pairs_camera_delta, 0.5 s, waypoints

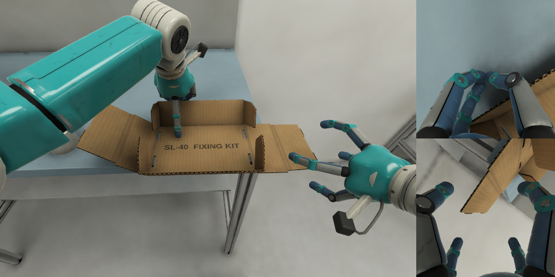R 214 34 365, -29 -21 93, 7 -98 -19, 105, tips 0 -59 123, 60 0 123, 0 59 123, -60 0 123. L -74 -99 496, -1 31 95, 100 -3 2, 4, tips 0 9 123, 9 0 124, 0 -9 123, -100 0 105. Base. Head 0 46. Camera 325, 0 -70 -72

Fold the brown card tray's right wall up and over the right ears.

R: position x=+1 y=-2 z=+0 rotation rx=-0.2 ry=+0.0 rz=-0.1 thumb thumb_x=+0 thumb_y=+0 thumb_z=+0 index index_x=+0 index_y=+0 index_z=+0 middle middle_x=+0 middle_y=+0 middle_z=+0 ring ring_x=+0 ring_y=+0 ring_z=+0 | L: position x=-1 y=+7 z=+4 rotation rx=+1.4 ry=-0.4 rz=-0.1 grip=-1 thumb thumb_x=+0 thumb_y=+0 thumb_z=-1 index index_x=-1 index_y=+0 index_z=+0 middle middle_x=+0 middle_y=+1 middle_z=-1 | head pan=-0.1 tilt=+0.0
